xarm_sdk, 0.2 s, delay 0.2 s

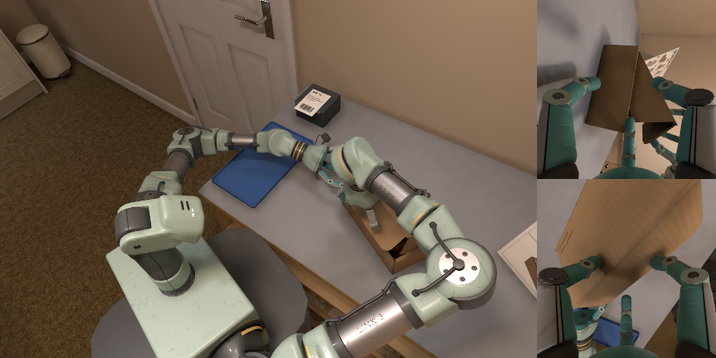R 484 -34 149, 25 -1 -97, -97 2 -25, 78, tips 0 -49 146, 40 23 146, -40 23 146. L 567 106 77, 46 -86 -23, 55 7 83, 82, tips 0 48 146, 42 -25 147, -46 -20 146. Base. Camera 62 -367 978, 27 55 -79, 79 -59 -14
right.set_servo_cartesian([483.6, -34.4, 149.2, -165.5, -0.1, -91.3])
right.set_gripper_position(469)
right.move_thumb(0.0, -48.8, 146.4)
right.move_index(40.1, 23.1, 146.5)
right.move_middle(-40.3, 23.0, 146.4)
left.set_servo_cartesian([567.0, 106.1, 76.8, 105.5, 30.4, 35.9])
left.set_gripper_position(491)
left.move_thumb(0.0, 48.3, 146.5)
left.move_index(42.4, -24.8, 146.9)
left.move_middle(-45.6, -19.6, 146.1)
base.move(0.0, 0.0, 0.0)

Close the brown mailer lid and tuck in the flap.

right.set_servo_cartesian([488.3, -30.2, 152.2, -166.4, 0.1, -94.5])
right.set_gripper_position(445)
right.move_thumb(0.0, -41.9, 146.4)
right.move_index(41.1, 23.6, 146.5)
right.move_middle(-40.4, 23.2, 146.3)
left.set_servo_cartesian([567.6, 105.0, 69.6, 106.0, 29.2, 37.1])
left.set_gripper_position(394)
left.move_thumb(0.0, 48.4, 146.3)
left.move_index(43.2, -24.9, 146.4)
left.move_middle(-25.5, -29.0, 145.7)
base.move(0.0, -0.2, 0.0)
